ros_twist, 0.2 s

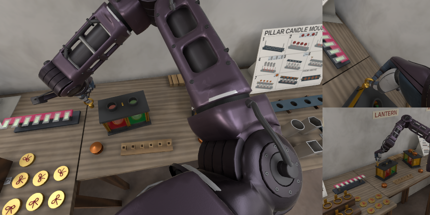R 513 -46 187, 0 0 -100, 96 -29 0, 0, tips 13 32 104, 14 46 106, 5 37 55, -8 34 50, -18 34 45. Base. Head -40 55. Camera 107 -47 579, 44 -37 -82, -64 -77 0

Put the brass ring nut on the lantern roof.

twist: {linear: {x: -0.091, y: -0.170, z: 0.043}, angular: {x: 0.00, y: -0.03, z: 0.88}}
gripper: {position: 0.000}
thumb: {thumb_x: 0.000, thumb_y: 0.000, thumb_z: 0.000}
index: {index_x: 0.000, index_y: 0.000, index_z: 0.000}
middle: {middle_x: 0.000, middle_y: 0.000, middle_z: 0.000}
ring: {ring_x: 0.000, ring_y: 0.000, ring_z: 0.000}
little: {little_x: 0.000, little_y: 0.000, little_z: 0.000}
cmd_vel: {linear: {x: 0.000, y: 0.000}, angular: {z: 0.00}}
head: {pan: 0.00, tilt: 0.00}
